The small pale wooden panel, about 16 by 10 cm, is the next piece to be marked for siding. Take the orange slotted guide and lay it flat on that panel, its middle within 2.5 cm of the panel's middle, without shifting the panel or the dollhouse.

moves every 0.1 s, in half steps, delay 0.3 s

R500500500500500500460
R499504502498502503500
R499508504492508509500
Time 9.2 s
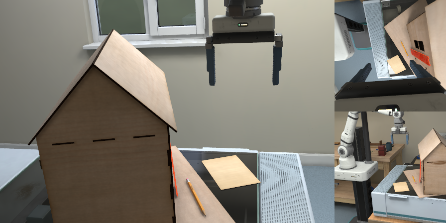C520 R536549429499600501402499521110e624478401

R500516507487514515500
R500526510483518522500
R500534514479520524500
R500538517478522526500
R499540519478522526500
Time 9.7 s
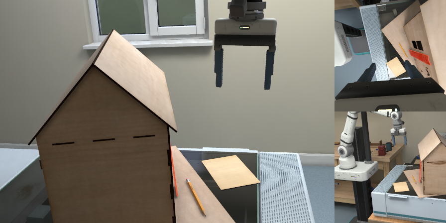C520 R536552430491599494404493528078e626477401

R499540519480522525500
R496540519480522525500
R494540520479522524500
R494538520478520526500
R494538520478520526500
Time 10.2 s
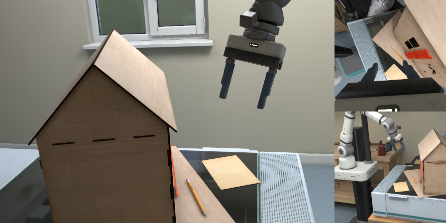C520 R536562434467592480415480548070e631476405

R492538519479522527500
R489538519480522525500
R488538521479522524500
R485538521478522526500
R484538520478522526500
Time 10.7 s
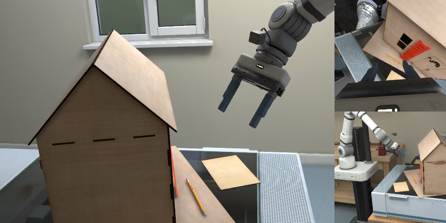C520 R534572439442577472431473567070e631477410

R482536519479522524500
R478534519480522525500
R476534518479522527500
R472534517478522526500
R469532517478522526500
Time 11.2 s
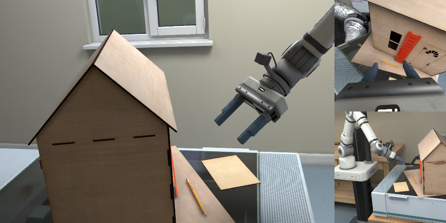C520 R530582444422556472451475584070e625482419

R465528515480522525500
R462526513480522525500
R462520510478522526500
R461516507478522526500
R467512506481520524500
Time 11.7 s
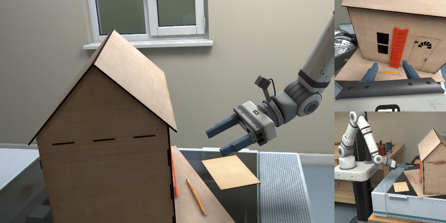C520 R522590449407532480474483595070e614492429

R473508504484518520500
R482504502487514515500
R490500500490510510500
R494498501496504507500
hold
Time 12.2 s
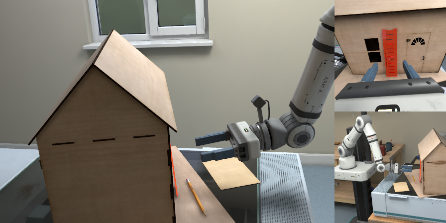C520 R513594450401510493493497600070e602503433

hold
hold
R501500498
hold
hold
R498500499
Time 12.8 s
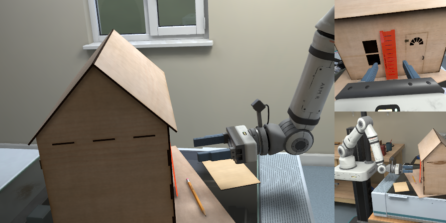C520 R512594450400506495495500600070e599505433

R491502499500502500500
R479504498
R468506497
R459504496
R458504498502502501500
R458504498
R463504497
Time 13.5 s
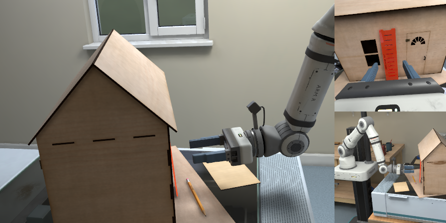C520 R508595450400505496496500600070e597507432

R472502498
R481500499
R488500499
hold
hold
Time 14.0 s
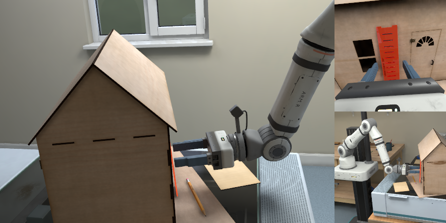C520 R498596450400505497497499600070e593510430

R502498501500500500476
hold
hold
R500500500
hold
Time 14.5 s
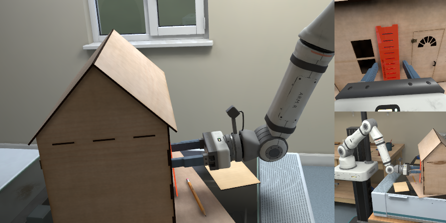C520 R497596449400505497497499600068e592511429

hold
R500500500500500500495
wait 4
R510492500501500498500
R521484502503496495500
R531476504509492494500
R537474506514486490500
R539478507517480485500
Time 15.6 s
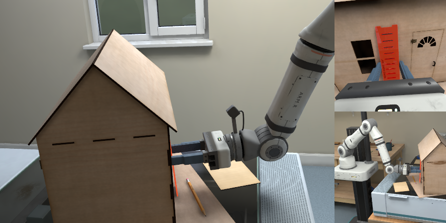C520 R497595450400505497497499600050e593510429

R538478509522476481500
R538484511525474481500
R537488513525474481500
R536492515525474481500
R533494515525474481500
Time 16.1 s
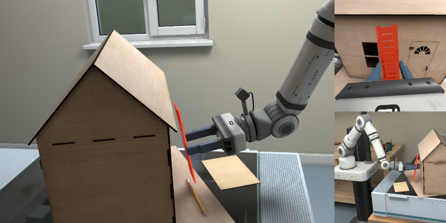C520 R507590451403517485483487598050e603501431

R532498517523474480500
R530502516523474480500
R529506517525474481500
R529508517525472481500
R528510519525474478500
